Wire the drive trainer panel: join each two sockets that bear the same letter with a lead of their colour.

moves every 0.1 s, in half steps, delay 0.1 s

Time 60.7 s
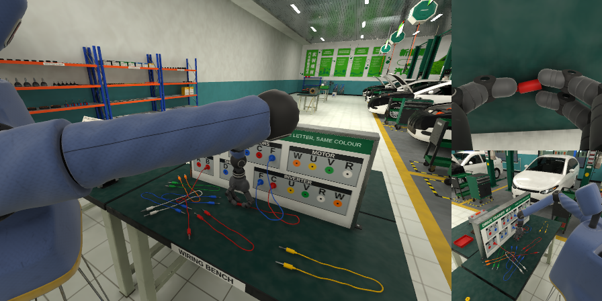C521 R522658475508599510423500563024t500476658i515523660m485523660e528522370

R498458502
R498458502
R498468500
R498482500
hold
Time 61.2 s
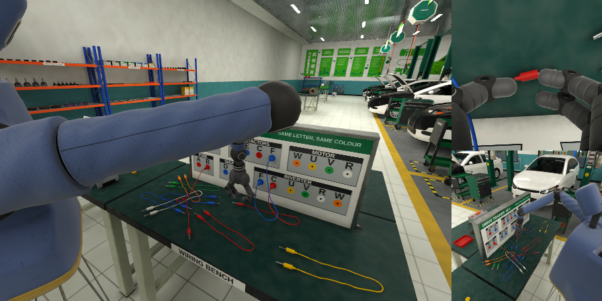C521 R522649475508599510423500563024t500476658i515523660m485523660e528518369

hold
hold
hold
hold
hold
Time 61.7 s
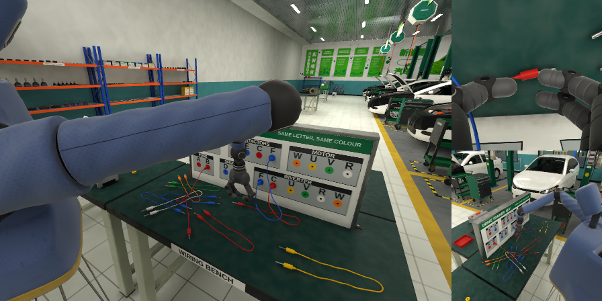C521 R522649475508599510423500563024t500476658i515523660m485523660e528517369

hold
hold
hold
hold
R498486500e497492504
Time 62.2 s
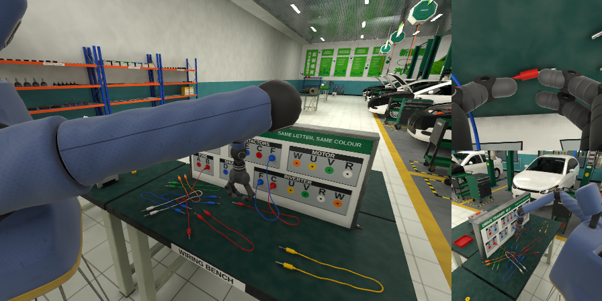C521 R522649475508599510423500563024t500476658i515523660m485523660e528517369

R496474499
R491456494
R486448487500496500500
R485452485500478498500
R481468482500458498500e500470478
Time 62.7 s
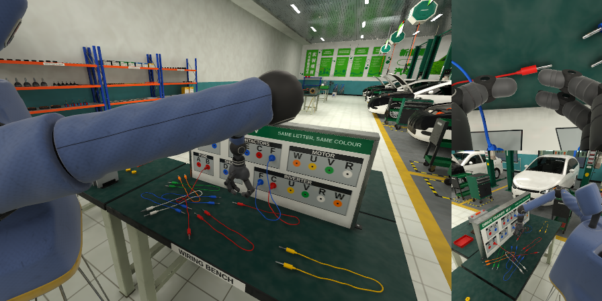C521 R520639474508599511421500561024t500476658i515523660m485523660e528510364

R480482480500438500500e501470474
R478492479502424500500
R480508488502416500500
R486522499502412500500e500500500
R493528513504410501500e495502517
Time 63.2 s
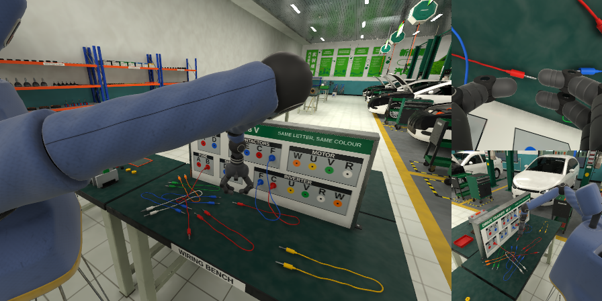C521 R515638469500599514400500499024t500476658i515523660m485523660e528504360

R502528523504410501500e490502531
R505524525504412503500e486504542
R508522524502418502500e485508546
R510520522502430500500e492526539
R508520520502446500500e498538532
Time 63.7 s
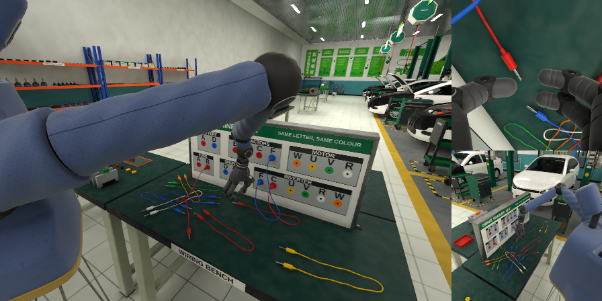C521 R516646475487599511432499427024t500476658i515523660m485523660e524505370

R505522515502468500500e502540521
R502518511502488500500e504534511
Re503522507
R498500502500500498500
hold
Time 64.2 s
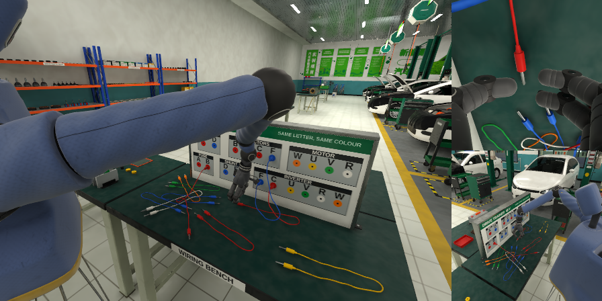C521 R518651478484598509448500414024t500476658i515523660m485523660e525511372

hold
R508502500500486500500
R519508498500472500500e500520510
R523512498500466500500e502532513
R521516496500468500500
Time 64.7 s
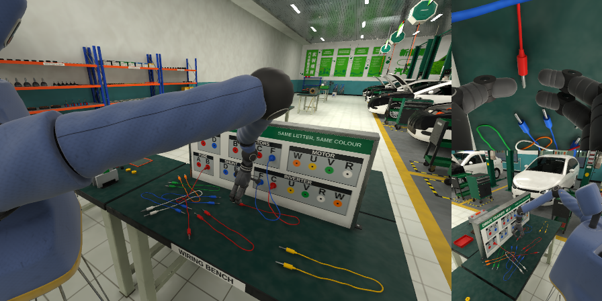C521 R521652477483598507460500408024t500476658i515523660m485523660e525513374

R516518499500476500500e497522518
R510518500500482500500e499528514
R504518499e502532509
R498520498t500504500i500496500m500496500e506534501
R498518500i500495500e503530505
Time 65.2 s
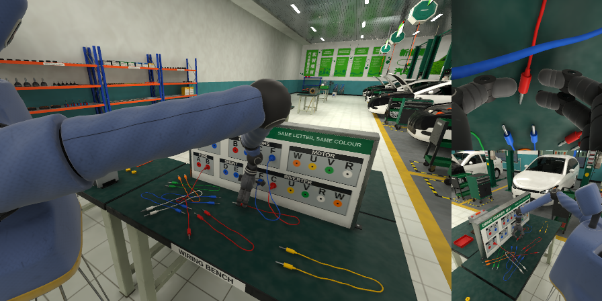C521 R524657477482598504477500403024t500476658i515523660m485523660e524518376

R498514500t500504500m500496500
R496510499t500503500i500495500m500496500
R496506499t500503500i500495500m500496500
R498504502t500503500m500496501
Rt500503500i500496501m500496500
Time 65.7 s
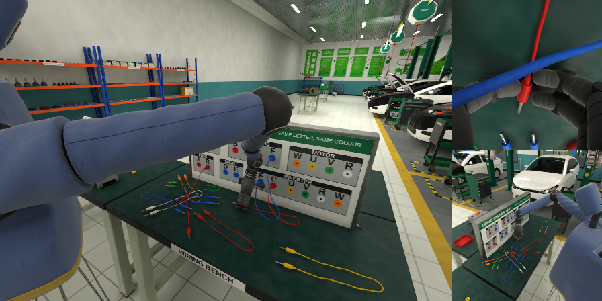C521 R524661477482598504477500403012t500482658i515515659m485517660e525521376

Rt500504500m500495500
Rt500500499i500501502m500499500
Rt500507496i500495499m500494497
Rt500515491i500489495m500488493
Rt500519487i500485492m500484490
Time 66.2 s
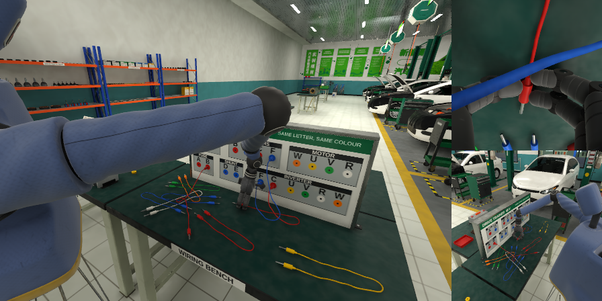C521 R524661477482598504477500403006t500484658i515513659m485513660e525522377

Rt500519488m500483491
Ri500486493
hold
R496494499
R498486500
